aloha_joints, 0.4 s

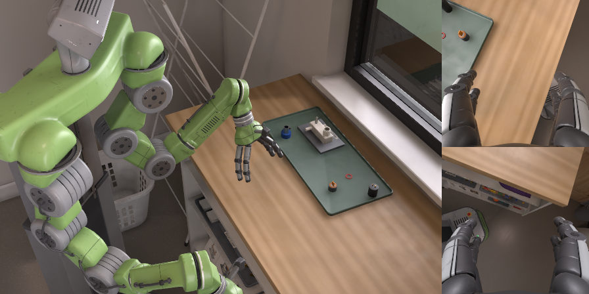R joints 4 -15 53 92 143 149 146, 491 -134 138, 26 34 -90, 93 -34 13, 126, tips 18 -74 147, 18 74 147, -18 74 147, -18 -74 147. L joints 50 -40 65 102 94 -156 100, 350 359 137, 40 -16 -90, -36 -93 0, 126, tips 18 74 147, 18 -74 147, -18 -74 147, -18 74 147. Torso joints 738. Base. Camera 816 -864 1391, -33 67 -67, 91 41 -4
[0.875, -0.700, 1.134, 1.786, 1.644, -2.723, 1.750, 1.00, 0.018, 0.074, 0.147, 0.018, -0.074, 0.147, -0.018, -0.074, 0.147, -0.018, 0.074, 0.147, 0.071, -0.270, 0.920, 1.605, 2.488, 2.593, 2.546, 1.00, 0.018, -0.074, 0.147, 0.018, 0.074, 0.147, -0.018, 0.074, 0.147, -0.018, -0.074, 0.147, 0.738, 0.000, 0.000, 0.000]

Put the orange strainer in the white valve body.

[0.880, -0.706, 1.135, 1.793, 1.647, -2.724, 1.748, 1.00, 0.018, 0.074, 0.147, 0.018, -0.074, 0.147, -0.018, -0.074, 0.147, -0.018, 0.074, 0.147, 0.073, -0.277, 0.923, 1.612, 2.487, 2.595, 2.544, 1.00, 0.018, -0.074, 0.147, 0.018, 0.074, 0.147, -0.018, 0.074, 0.147, -0.018, -0.074, 0.147, 0.738, 0.032, 0.031, -0.143]
